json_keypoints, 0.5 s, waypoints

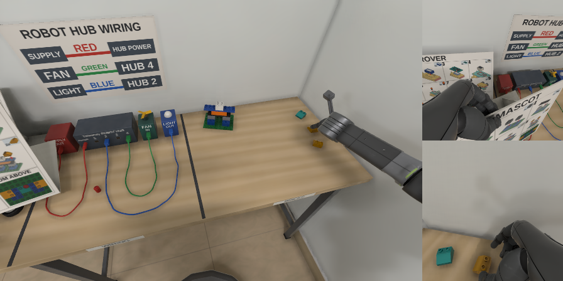R 583 -539 45, 64 3 -77, 4 -100 0, 28, tips 15 17 124, 15 77 125, 7 44 74, -10 40 66, -21 39 60. L 437 579 352, -13 -64 -76, -94 -16 29, 0, tips 15 -40 124, 21 -53 125, 4 -51 124, -13 -48 121, -28 -50 110. Base. Head -9 45. Camera 95 -12 573, 66 -11 -74, -16 -99 1
{"right": {"points": [505.5, -542.0, 137.2, 581.5, -514.5, 45.3, 583.6, -562.6, 45.3], "thumb": [15.3, 17.0, 124.2], "index": [15.0, 76.6, 125.2], "middle": [6.7, 43.8, 73.9], "ring": [-9.5, 40.4, 66.1], "little": [-21.0, 38.7, 60.1]}, "left": {"points": [452.4, 656.0, 442.6, 427.7, 577.5, 354.8, 446.6, 580.6, 349.0], "thumb": [15.4, -40.2, 123.9], "index": [21.1, -52.7, 125.4], "middle": [3.8, -50.8, 124.2], "ring": [-13.0, -47.7, 120.8], "little": [-27.9, -49.8, 109.5]}, "base": [0.0, 0.0, 0.000], "head": [-0.158, 0.784]}

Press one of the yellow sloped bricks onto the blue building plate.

{"right": {"points": [531.0, -540.1, 128.3, 595.2, -513.1, 27.7, 597.1, -561.4, 27.5], "thumb": [15.3, 17.2, 124.1], "index": [15.1, 76.2, 125.2], "middle": [6.7, 43.8, 73.4], "ring": [-9.6, 40.5, 66.1], "little": [-20.8, 38.6, 60.0]}, "left": {"points": [452.7, 656.1, 443.0, 427.9, 577.5, 355.2, 446.8, 580.6, 349.4], "thumb": [16.7, -77.2, 101.9], "index": [18.7, -27.8, 111.6], "middle": [4.2, -45.4, 121.1], "ring": [-11.3, -41.5, 117.4], "little": [-27.9, -50.4, 109.6]}, "base": [0.2, -0.1, 0.000], "head": [-0.157, 0.783]}
